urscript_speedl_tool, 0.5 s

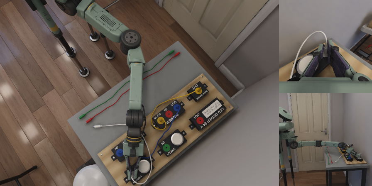R -31 946 -102, -4 40 -92, -100 0 5, 11. Base. Camera 1011, 0 96 26, 100 0 0

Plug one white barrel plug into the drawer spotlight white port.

speedl(in_tool([-0.010, 0.001, 0.004, 0.00, 0.00, 0.00]), a=5)
rq_move(255)
set_base([0.000, 0.000, 0.000])
